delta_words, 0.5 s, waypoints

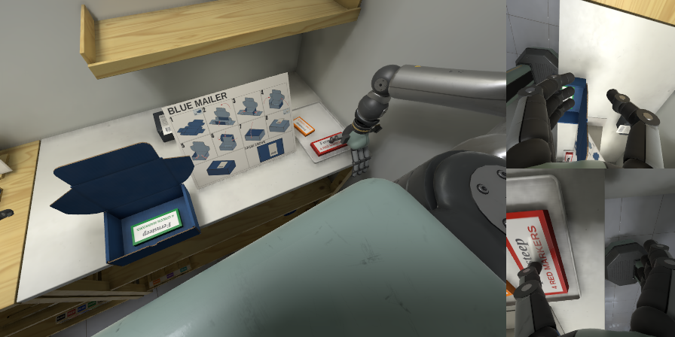R 354 633 452, 3 100 -5, 40 -5 -91, 126, tips 0 -85 139, 23 83 141, 0 83 141, -23 83 141. L -545 394 159, 1 100 6, -51 -5 86, 49, tips 0 34 145, 23 -33 146, 0 -33 146, -23 -33 146. Base. Head -29 58. Camera 668, 0 85 53, 100 0 0

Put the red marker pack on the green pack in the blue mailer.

R left 8 down 2 away 18 tipaway 0 close 1t500501501i500499501m500500500r500499501 L right 0 open 1t500499500i500499500m500500500r500500500 B500500500 E500500
